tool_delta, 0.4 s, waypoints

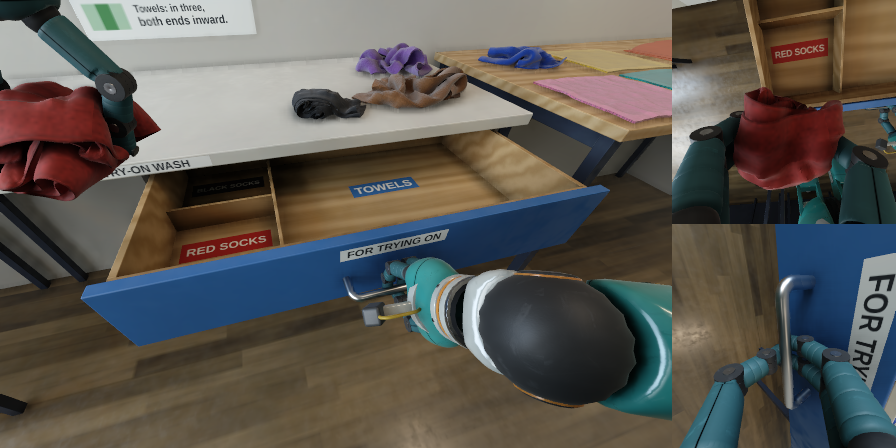R 88 337 220, -16 76 63, -19 -65 74, 0, tips 0 -4 143, 12 3 146, -12 4 146. L -228 109 225, 0 100 0, 100 0 8, 46, tips 0 36 145, 12 -27 147, -12 -27 146. Base. Head -14 43. Camera 1044, 0 68 73, 100 0 0

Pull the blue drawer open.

R500482479500500500500t500517489i500485492m500484492 L499500499500500500499t500500500i500500499m500500499 B500500500
